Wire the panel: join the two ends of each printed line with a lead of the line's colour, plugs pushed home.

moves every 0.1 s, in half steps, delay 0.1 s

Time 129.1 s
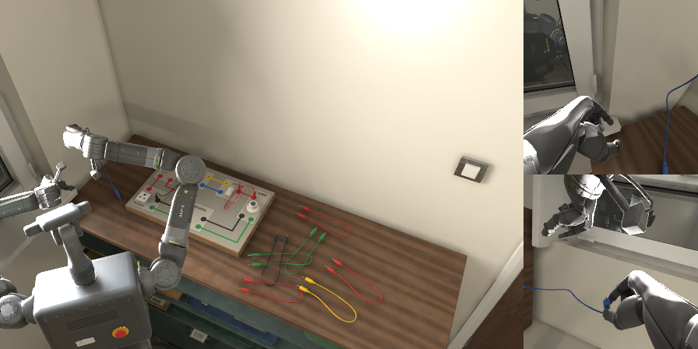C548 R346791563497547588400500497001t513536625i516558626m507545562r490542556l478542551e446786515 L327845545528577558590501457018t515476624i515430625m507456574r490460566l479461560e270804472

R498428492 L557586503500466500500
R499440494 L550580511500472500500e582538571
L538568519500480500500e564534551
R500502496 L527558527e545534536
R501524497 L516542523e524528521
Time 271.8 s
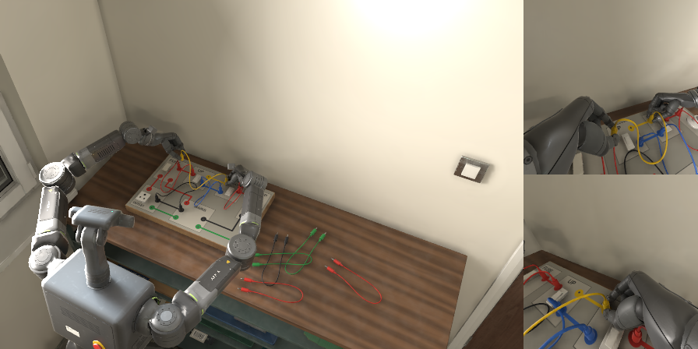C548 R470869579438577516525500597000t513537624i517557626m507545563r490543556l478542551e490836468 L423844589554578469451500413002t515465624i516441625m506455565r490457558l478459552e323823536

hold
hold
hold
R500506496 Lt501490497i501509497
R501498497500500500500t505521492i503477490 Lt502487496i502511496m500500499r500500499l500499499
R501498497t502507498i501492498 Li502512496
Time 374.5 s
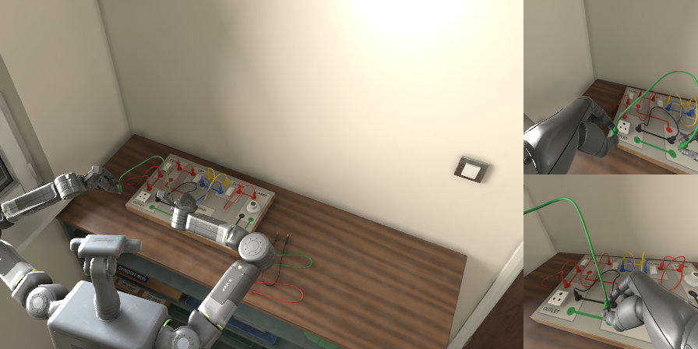C548 R423858535445577533550498587002t516534624i516557626m506545564r490543557l478542552e501810453 L373838538560579514525498403002t513466624i516443626m507456565r490457558l478459552e282817472

R501518497 L498542496
hold
Ri502491497
R501496497t501510497i502490497m500500499
hold
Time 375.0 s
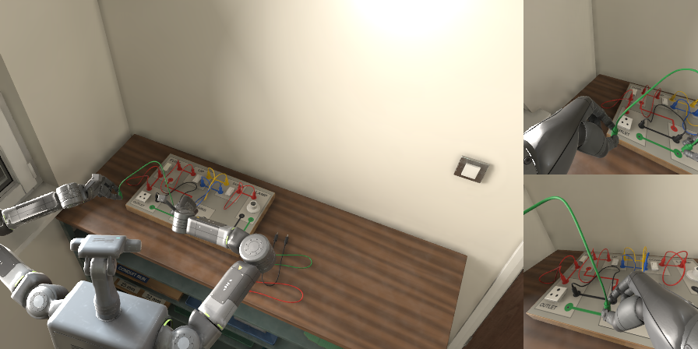C548 R423861535445577533550498587002t516534624i516557626m506545563r490543556l478542551e501811453 L373843537560578514526498403002t513466624i516443626m507456565r490457558l478459552e281820471

hold
Ri501489496 Lt500494499l501500501
Rt500511497 L504498498502500499500
hold
hold
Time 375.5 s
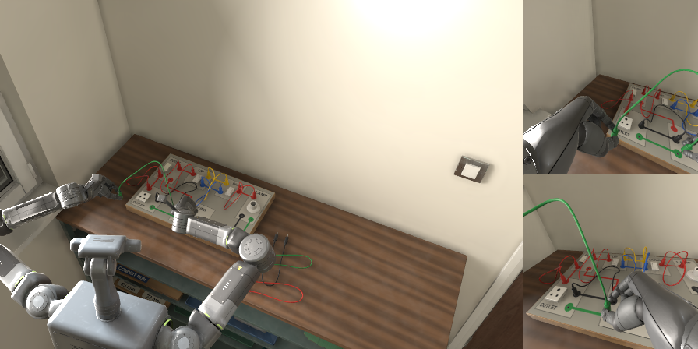C548 R423861535445577533550498587002t515534624i516557626m507545562r490543556l478542551e501811453 L373843538561578515526498403002t512466624i516443626m507456565r490457558l478459553e281820471

hold
Rt501512496
Ri502489496
hold
hold
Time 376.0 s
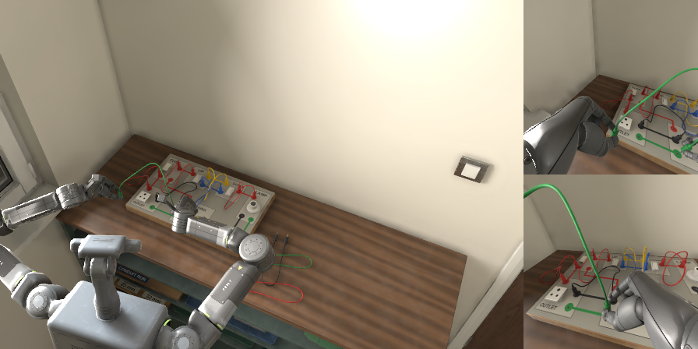C548 R423861535445577533550498587001t515534624i516557626m507545562r490543556l478542551e501811453 L373843538561578515526498403002t512466625i516443626m507456565r490457558l478459553e281820471

R503506496502500499500t501514495i502486494
R503514496504500500500t503522491i504478490m500500501
R503518496504500500500t502523491i504477490
R501514497504500500500
R502510499t503523491
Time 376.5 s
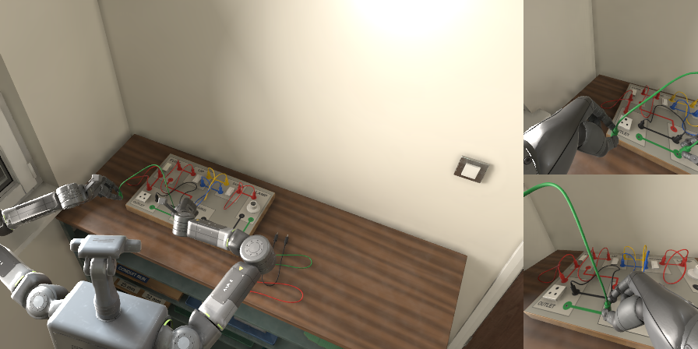C548 R423864535446576535550496587000t514535624i518557626m507545563r490543556l478542551e502814454 L373844538561578515526498403002t512466625i516443626m507456565r490457558l478459553e281820471

R501510497t503515495i501484494m500500499e494502505
R501508497t504512496i500488495
R501506497
Rt504513496i502486495
R501504497t504516494i503483493
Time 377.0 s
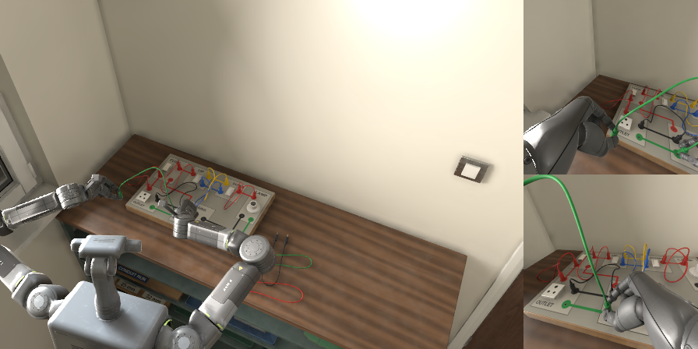C548 R423865535446576536550495587001t515535624i517557625m507545562r490543556l478542551e501814454 L373843538561578515526498403002t512466625i516443626m507456565r490457558l478459553e281820471

Rt504519493i503481492
Rt504522491i503478490
Rt503524490i502476488
Rt504527489i504473487
R501498497
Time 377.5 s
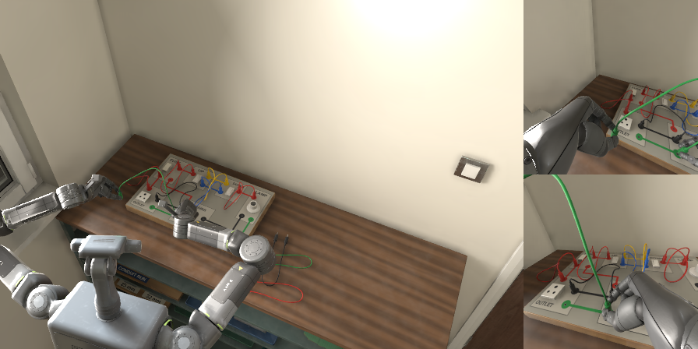C548 R423866535446576536550495587000t515535624i517556625m507545562r490543556l478542551e501815454 L373843538561578515526498403002t512466625i516443626m507456565r490457558l478459553e281821471

R503492496
R503488496i505474487
R501484497t505525489i505475488
R501480497t504517494i503483493
R501482497t503511496i502488495
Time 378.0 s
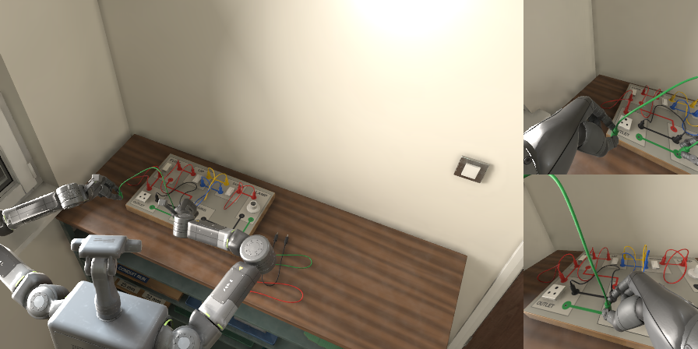C548 R423863535446576535550495587000t516535624i516557625m507545562r490543556l478542551e501813454 L373843538561578515526498403002t512466625i516443626m507456565r490457558l478459553e281821471

R501486497
hold
Ri502488496
hold
hold
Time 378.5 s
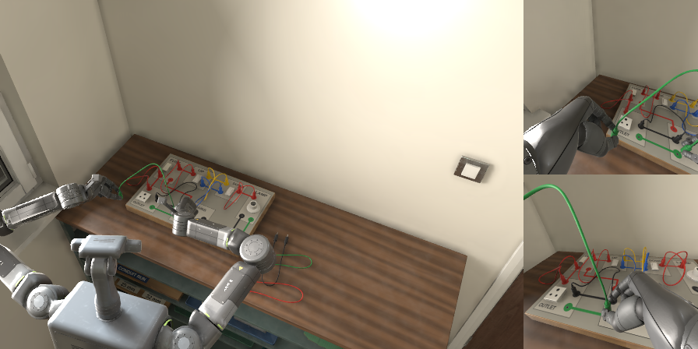C548 R423862535446576535550495587001t516535624i516557625m507545562r490543556l478542551e501813453 L373843538561578515526498403002t512466625i516443626m507456565r490457558l478459553e281821471

Lt502493498i501506498
hold
R503498496
hold
hold
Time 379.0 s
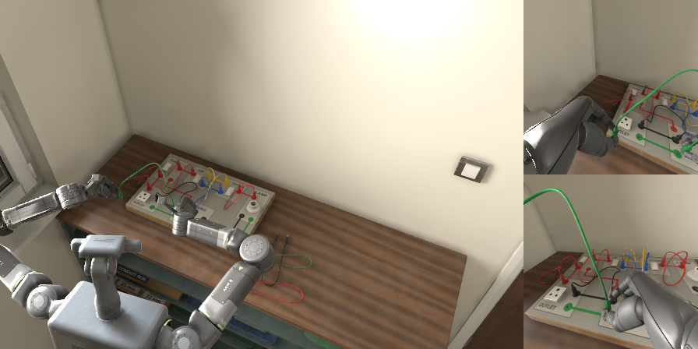C548 R423862535446576535550495587001t516535624i516557625m507545562r490543556l478542551e502813453 L373843538561578515526498403002t512466624i516443626m507456565r490457558l478459553e281821471

hold
R501504497504500498500
R501510497507500496500t500512497i502487496
R500514496508500498500
R498510496
R501508497
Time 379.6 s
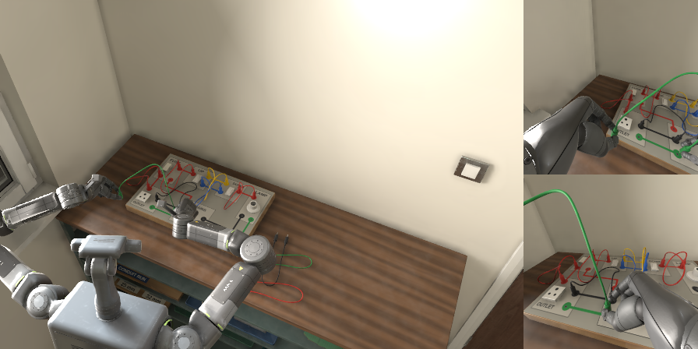C548 R423864535447576538550491586001t515535624i516557626m507545562r490543556l478542551e502815454 L373843538561578515526498403002t512466624i516443626m507456565r490457558l478459553e281821471

R502506499
R502508499
R501508497e496498502
R501506497e495498503
Rt501515495i503484494
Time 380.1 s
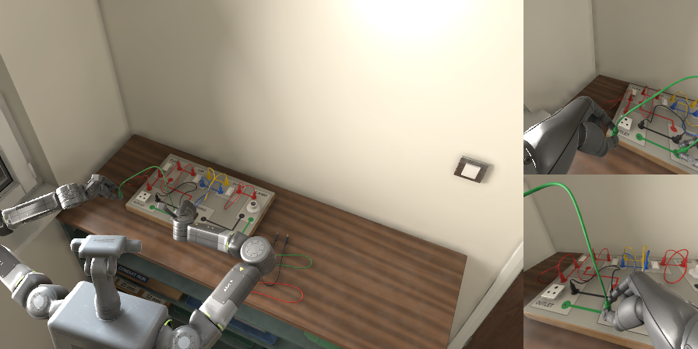C548 R423866535447575538550491586001t516535624i516557626m507545562r490543556l478542551e502815454 L373843538561578515526498403002t512466624i516443626m507456565r490457558l478459553e281820471

Rt501512496i502487495
Rt501514495i503486494
Rt501517494i503483493
R501506497500508500500t501521492i503479491
R500518496500524500500t500513496i501487495
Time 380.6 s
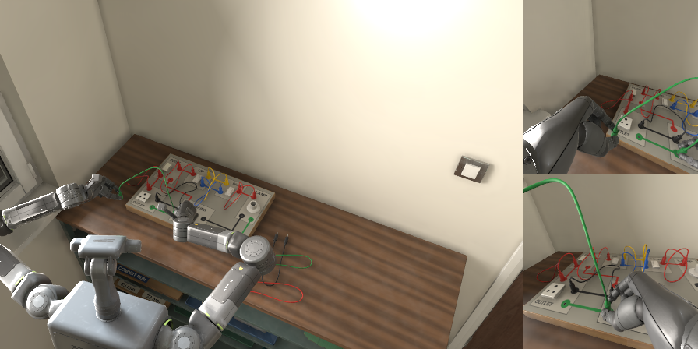C548 R423866535447576538550491586001t516535624i517557625m507545562r490543556l478542551e501816455 L373844538561578515526498403002t512466624i516443626m507456565r490457558l478459553e281820471

R500526496502520499500t500515495i499485494
R502524499502496499500t500518493i497482492
R504522500499472498500t501520492i502479491
R504516500497460499500t501522491i504477489e531500478
R504516500497458499500t501525490i505474488e524496481
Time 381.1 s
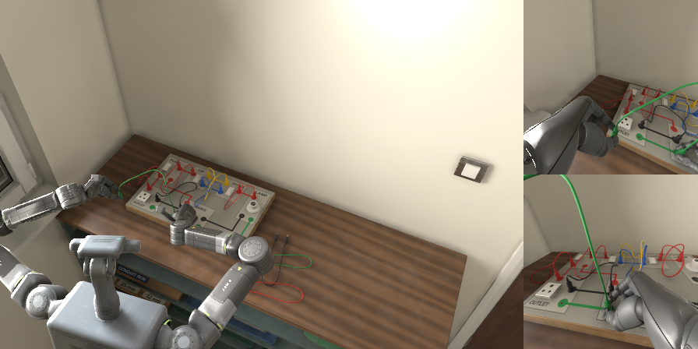C548 R423870535447575539549490587000t518536624i518557626m507545562r490543556l478542551e503819454 L373843538561578515526498403002t512466624i516443626m507456565r490457558l478459553e281820471

R503516501497458499500t499525489i503473486e517492485
R502516499497468499500e513494489
R503516496497482499500e504496496
hold
Rt497525489
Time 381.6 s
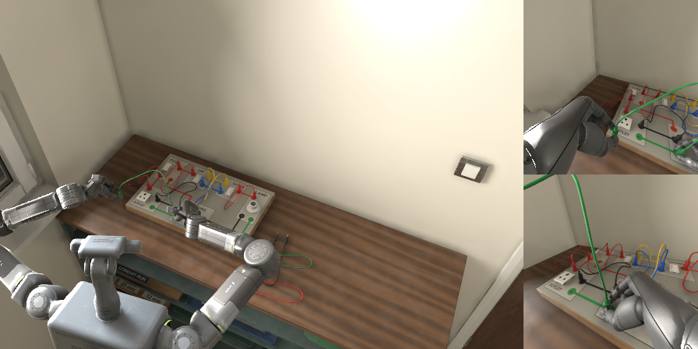C548 R423870535439575524526490596000t520536624i516556625m507545562r490543556l478542551e505816452 L373844538561578515526498403002t512466624i516443626m507456565r490457558l478459553e281820471

hold
hold
R502510495t495522491i504477489
R503500496500500500500t495518493i503480492
R501498497t497509497i501490496
R501496497t501500500i497499500
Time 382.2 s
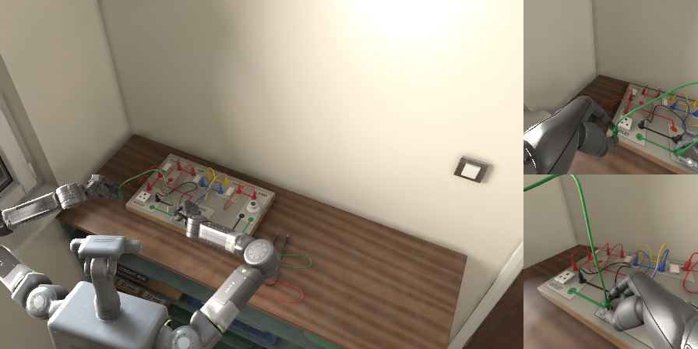C548 R423870535439575524526491596000t518536624i524555626m507545562r490543556l478542551e505816451 L373844538561578515526498403002t512466624i516443626m507456565r490457558l478459553e281821471

Rt502498500i493502499
R506500499t503498500i498501499
Rt501498500i499501499
Rt500498500i499502500
Rt500498500i499502500
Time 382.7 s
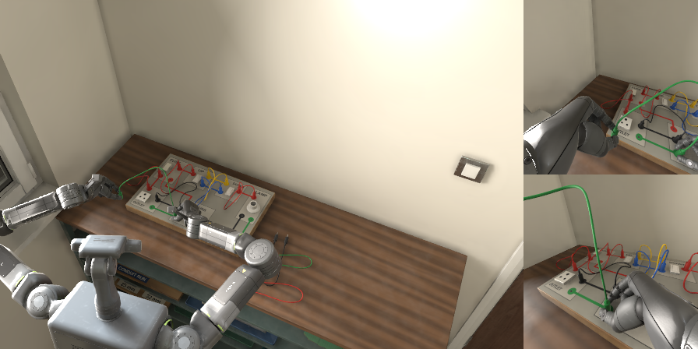C548 R423870535439575524526490596005t520532624i516560625m507545562r490543556l478542551e505816451 L373843538561578515526498403002t512466624i516443626m507456565r490457558l478459553e281820471

hold
R504490496t498497500i499505500m500499504r500499504l501499503 L519500506
R513478494t496497500l500499503 L547504517
R522460491m500499508r500497504l501498506 L574514528501500497500e552472554
R528448488t497499500m500500504r500499505l500499503 L589526534
R520436486i500501500m500500503r500499505l500500503e504446473 L584542534501500497500
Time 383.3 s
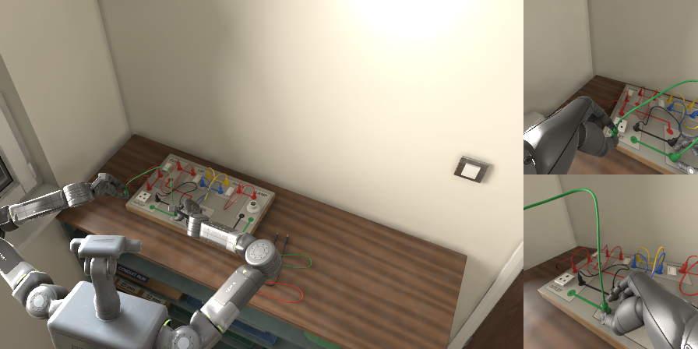C548 R426865534439575524526490596011t517529624i515565625m507543569r490540560l478540556e507812448 L382845541561578515526498403002t512466624i516443626m507456565r490457558l478459553e289816479

R507426483m500500502r500500504l500500502e498440474 L572554529501500497500t501492497i501508497
R493428472e495444476 L549562518t501490497i502509497m500499499r500500499l500500499
R484436459m500500502r500500502e498452474 L527564509501500497500t501489496i502510496
R479448450m500500502l501500501e502466477 L513548503t501490497i501508497r500500498l500500498
R479458445m499500502e503472479 L504524500t501494498i500505498r500500499l500500499
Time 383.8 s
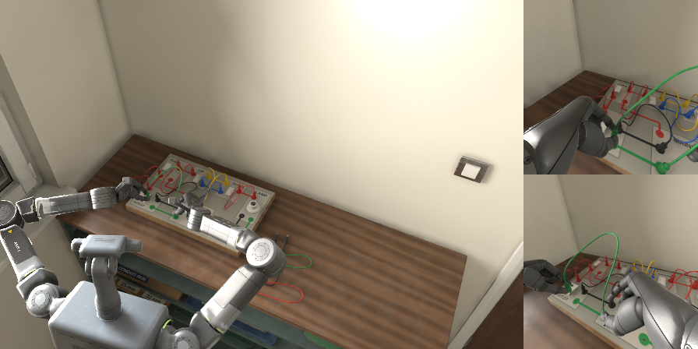C548 R425850528439575524526490596011t516528624i515566625m507543572r490540566l478540558e507799442 L395859547563577515526498403001t512466624i517444625m507455564r490457557l478459552e298819488

R485474456m499500502 Lt502494499l501500500
Rl500499501 Li501506498m500501501r500500501l501500501
L501498497
hold
hold
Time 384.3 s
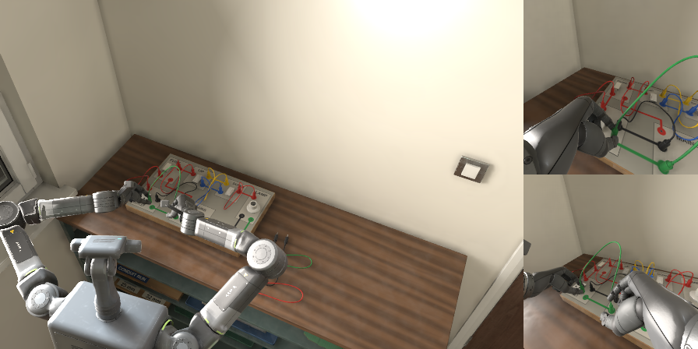C548 R423845522439575524526490596011t516528624i515566625m506543574r490540566l479539560e508797440 L396861547563576515525498403002t512466624i516443625m507456565r490458557l479459552e298819488

hold
hold
hold
hold
R501498497
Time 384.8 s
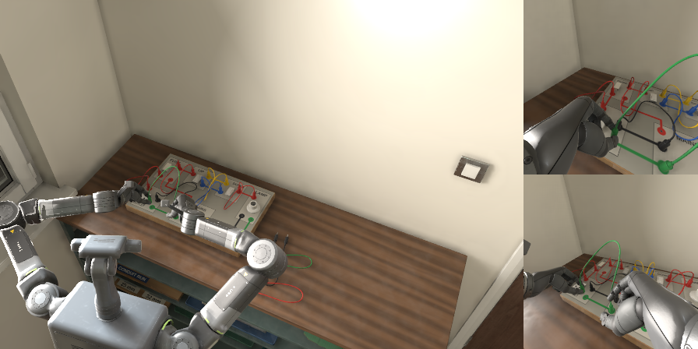C548 R423846522439575524526490596011t516528624i515566625m506543574r490540566l479539560e508797440 L396861547563576515525498403002t512466624i516443625m507456565r490458557l479459552e298819488

L501502497t502489497i501510497
L501508497499500498500t503487496i502512496m500499499
L501514497t503487496i502513496r500500499l500500499
L499514498t503486496m500499499
L499512498m500500499r500499499
L501510497
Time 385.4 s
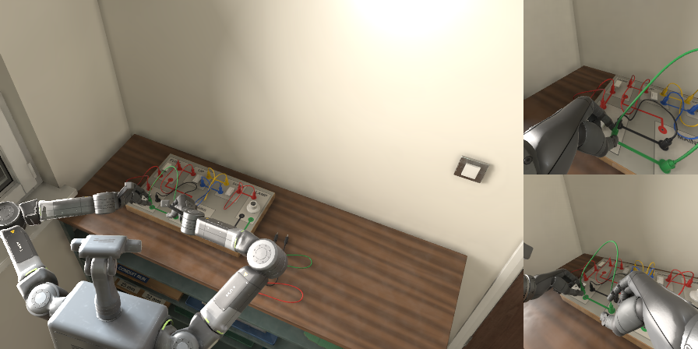C548 R423846522439575524526490596011t516528624i515566625m506543574r490540566l479539560e508797440 L396864547563576514525497403001t512465624i516443626m507455564r490458557l478459551e298821488

L501508497
L501508497
L501506497
hold
hold
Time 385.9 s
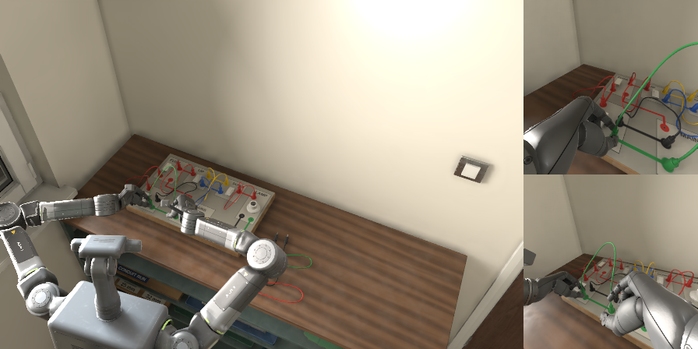C548 R423845522439575524526490596011t516528624i515566625m506543574r490540566l479539560e508797440 L396866547564576514525497403001t512465624i516443626m507455563r490457556l478459551e298822488

Lt503484494i503516494
L502500499t503481493i503518492
L502510499500512500500t503478492i503521491
L501522502500526500500t504476490i504523489
L498526501500514500500t504473489i504525488
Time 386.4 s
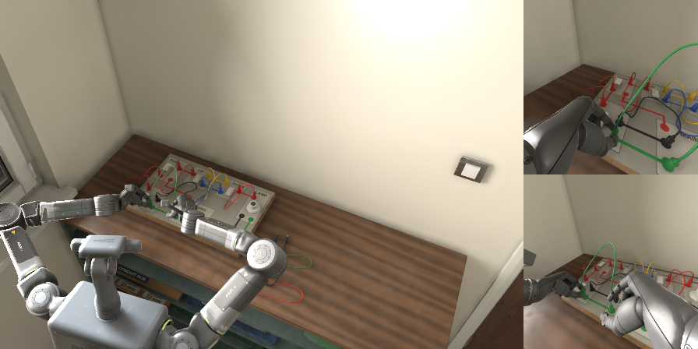C548 R423845521439575524526490596011t516528624i515566625m506543574r490540566l479539560e508797440 L396866547564576512521497402000t512465624i518444626m507455563r490457556l478459551e296822488

L498526496498486501500t505473488i503526487
L503522492498464501500
L504522491498458501500
L504522491498458501500e539500528
L504522491498460501500
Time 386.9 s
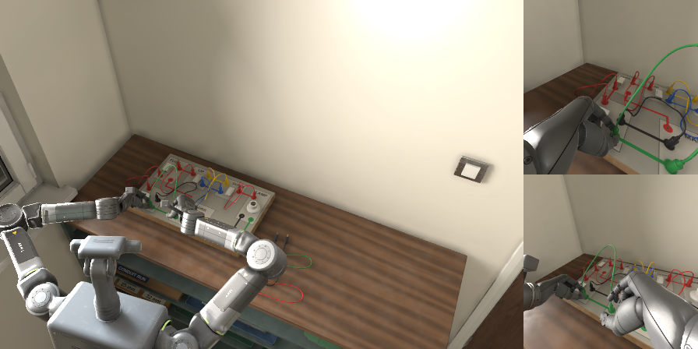C548 R423846521439575524526490596011t516528624i515566625m506543574r490540566l479539560e508797440 L395868547563575522536498407000t514465624i516444625m507455563r490457556l478459551e300824491

L505516493499472503500
hold
hold
L503514496
hold
L503512496
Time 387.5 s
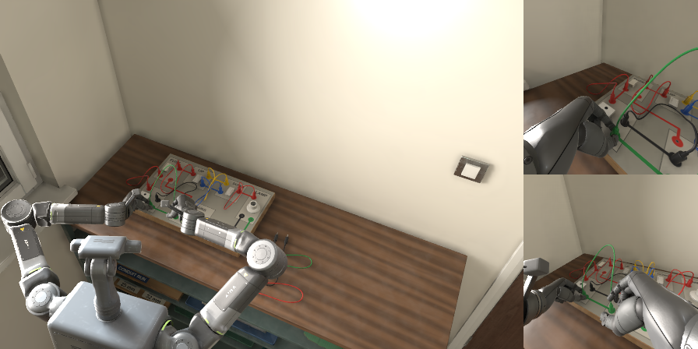C548 R423846521439575524526490596011t516528624i515566625m506543574r490540566l479539560e508797440 L395869546558575532550498413000t513464624i516444625m507455563r490457556l478459551e304823493

L501506497500500500500
L501498497t504480493i504521491
L501496497t501493498i501507498
L501498497500500500500t500501500i500499500
L501498497i500499500
Lt501501500i500498500
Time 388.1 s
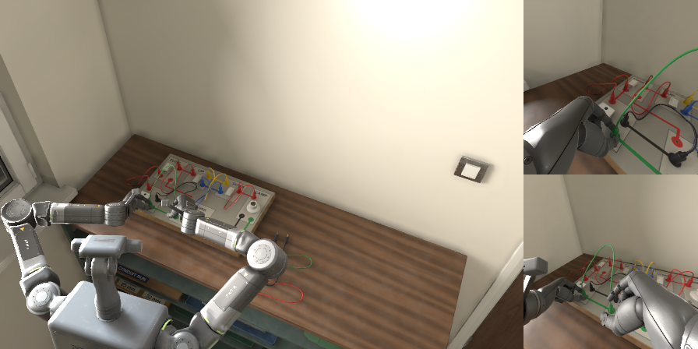C548 R423846522439575524526490596011t516528624i515566625m506543574r490540566l479539560e508797439 L395869546558575532550498413003t513467624i516442626m507455563r490457556l478459551e304823493

Lt501502500
Lt500504499i499497499
Li499497499
Lt500501500i499496500m500500502r500501501l500501501
Lt501500501m500500504r500500503l501502503
R503496496t500495500i500504500 L501496497t502503501i500495500m499500505r500502506l501502505
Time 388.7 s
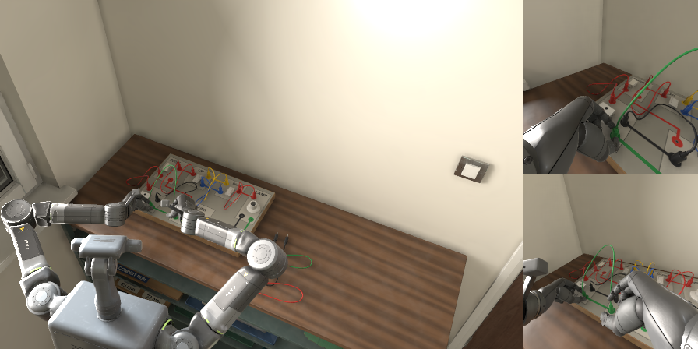C548 R423845522439575524526490596011t516528624i515566625m506543574r490540566l479539560e508797439 L395869546558575532550498413009t513470624i515437625m507455565r490457558l478460552e304823493

R513484494t500492500i500507500 L492484493t502509501i500490500m500503505r500501503
R523468488 L479470486t501509500m500502505r500503504
R538448483 L466452477m500500505r500502503l500500502
R542440481 L457442472m499499504r500501504
R533454486 L452430471t500501500r500500502l500500502e453476459
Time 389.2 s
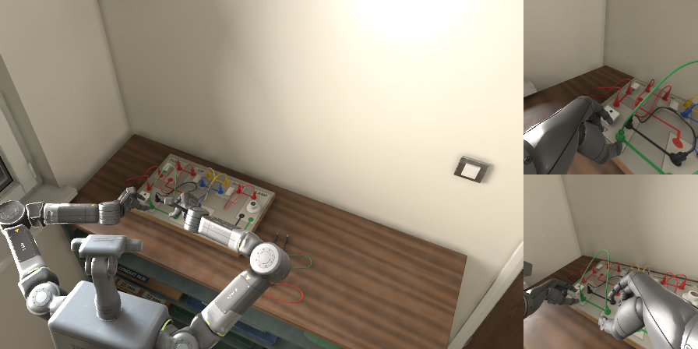C548 R429837519439575524526490596023t515521624i515573625m506543574r490540566l479539560e511794432 L390861543558575532550498413022t515479624i515427625m506457573r490460564l479461557e298821489

R513478491499498498500t500503500i500498500 L452426471500502500500t500497500i500503500r500499502l500500502
R499498494498486492500t500504500i500496500 L465428475501514502500t501493499i501507499r500499501
R494500492497474486500e494492501 L479432481501530502500t500498500i500502500
R490500489498466483500t499504500i499496500e496498504 L488440477501540502500t500494499i500506499
R489498487498464483500i499496500e498508510 L487446466501542502500t501487497i501513496m500500497r500500497l500499498
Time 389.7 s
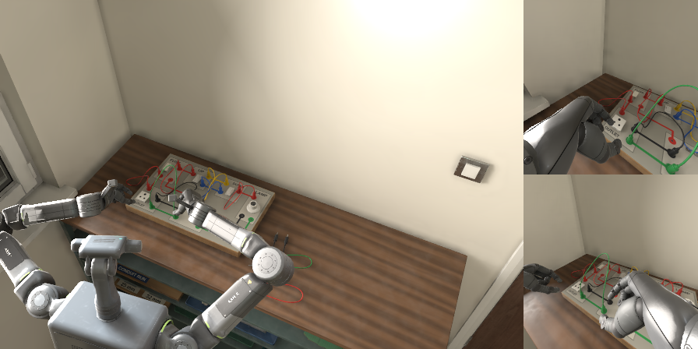C548 R430835517442580515512490599017t515525624i515570625m506543574r490540566l479539560e511792431 L382846538562575523536499407016t515475624i516431625m506457574r490459566l478461559e287818478

R488500486500462482500t500503500i500496500e502520517 L486456454501542502500t500502500i499499500m500500501r499500500l500500501
R490500485500460482500r500500499e502526521 L486468449501540502500t500506501r500500501
R490500485502460481500t501511498i502488497m500501498r500500498l500501498 L490482462500526500500l501500501
R490500485504462482500t501500500i500498500m500501501r499500500l501500500 L496492482500512500500
R491500487506464481500t501508498i501491498m500500499r500500499l500500499
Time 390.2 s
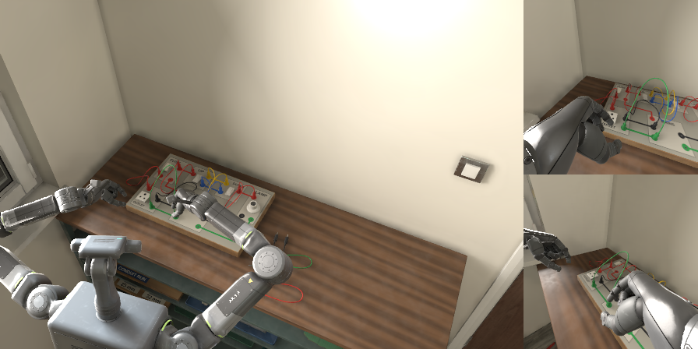C548 R427836513452588499480491597005t516532623i516560624m506544573r490540565l479539559e512797435 L379839528565576507512499401017t515476624i515431625m506457575r490459566l479461559e280821470

R490500485507464483500t499496501i498505501m500500502r500500501l500500501
R490500485507462483500i499505501
R489500483507462483500
R489500483508462485500
R489500483510464484500e491512518
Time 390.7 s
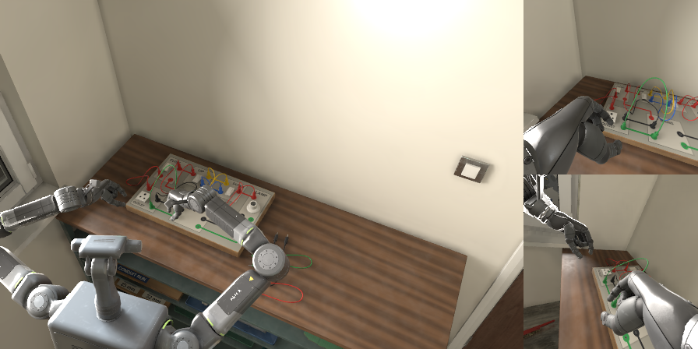C548 R425837510467594491450490586011t515529624i515565625m506544575r490540566l478539560e510802440 L379839529565576507512499401018t515476624i515431625m506457575r490459566l479461559e280821470

R491502482511462486500e492510515
R489500483511464486500e491506513 L503498496
R489500483512462487500e490510516
R489500483513462487500
R491500482514462488500
